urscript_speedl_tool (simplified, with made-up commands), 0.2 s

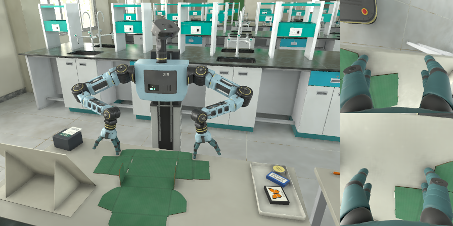R -358 742 1217, -23 97 2, 97 23 -10, 112, tips 19 -66 131, 19 66 132, -19 66 131, -19 -66 131. L 191 741 1162, 22 97 -2, 97 -22 -11, 112, tips 19 66 131, 19 -66 131, -19 -67 131, -19 66 131. Base. Camera 771, 0 40 92, 100 1 0

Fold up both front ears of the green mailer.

right: speedl(in_tool([0.003, 0.024, -0.005, 0.00, 0.00, 0.00]), a=5)
right: rq_move(0)
right: set_thumb([0.000, 0.000, 0.000])
right: set_index([0.000, 0.000, 0.000])
right: set_middle([0.000, 0.000, 0.000])
right: set_ring([0.000, 0.000, 0.000])
left: speedl(in_tool([0.004, -0.029, -0.004, 0.00, 0.00, 0.00]), a=5)
left: rq_move(0)
left: set_thumb([0.000, 0.000, 0.000])
left: set_index([0.000, 0.000, 0.000])
left: set_middle([0.000, 0.000, 0.000])
left: set_ring([0.000, 0.000, 0.000])
set_base([0.000, 0.000, 0.00])
